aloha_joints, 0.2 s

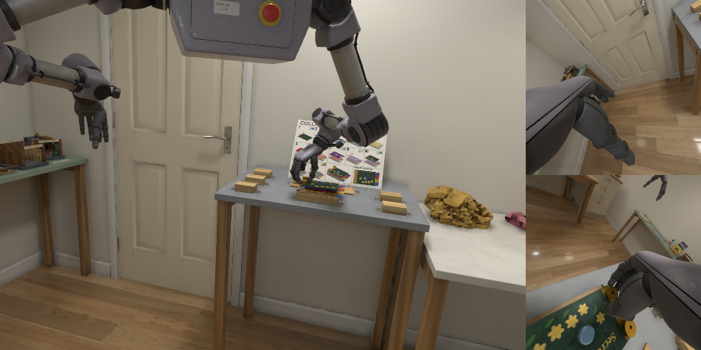R joints -1 32 95 68 -93 -88, 362 -351 78, 1 -1 -100, -5 100 -1, 28, tips 15 25 124, 22 68 125, 5 68 125, -11 40 66, -27 37 60. L joints -49 55 142 4 -55 53, 291 342 216, 0 0 -100, -100 0 0, 96, tips 15 12 123, 26 -105 124, 5 -106 125, -16 -106 122, -40 -102 103. Torso joints 757. Base. Camera -815 146 400, 93 -26 -24, -26 -96 7
[-0.860, 0.956, 2.485, 0.063, -0.952, 0.918, 1.00, 0.015, 0.012, 0.123, 0.026, -0.105, 0.124, 0.005, -0.106, 0.125, -0.016, -0.106, 0.122, -0.040, -0.102, 0.103, -0.015, 0.551, 1.666, 1.194, -1.619, -1.541, 0.29, 0.015, 0.025, 0.124, 0.022, 0.068, 0.125, 0.005, 0.068, 0.125, -0.011, 0.040, 0.066, -0.027, 0.037, 0.060, 0.757, 0.000, 0.000, 0.000]

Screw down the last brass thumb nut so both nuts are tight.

[-0.860, 0.958, 2.485, 0.065, -0.952, 0.919, 1.00, 0.015, 0.012, 0.123, 0.026, -0.105, 0.124, 0.005, -0.106, 0.125, -0.016, -0.106, 0.122, -0.040, -0.102, 0.103, 0.050, 0.509, 1.609, 1.158, -1.756, -1.677, 0.21, 0.015, 0.030, 0.124, 0.022, 0.064, 0.125, 0.005, 0.062, 0.126, -0.012, 0.040, 0.065, -0.027, 0.038, 0.059, 0.757, 0.000, 0.000, 0.000]
